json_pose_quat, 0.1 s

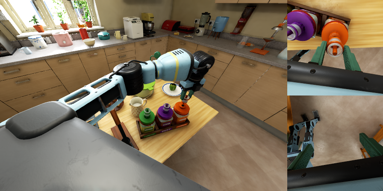R 285 -460 351, -23 0 -97, 0 -100 0, 110. L 572 -10 238, -1 0 -100, 70 -71 0, 40. Base. Head 26 44. Camera 118 36 622, 65 32 -70, 44 -90 0
{"right": {"position": [0.285, -0.460, 0.351], "rotation": [0.001, 0.993, 0.001, -0.115], "gripper": 0.110}, "left": {"position": [0.572, -0.010, 0.238], "rotation": [0.000, -0.926, -0.378, 0.004], "gripper": 0.040}, "base": [0.000, 0.000, 0.000], "head": [0.456, 0.769]}

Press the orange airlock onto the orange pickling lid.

{"left": {"position": [0.571, -0.011, 0.229], "rotation": [-0.005, -0.926, -0.378, 0.008], "gripper": 0.029}}
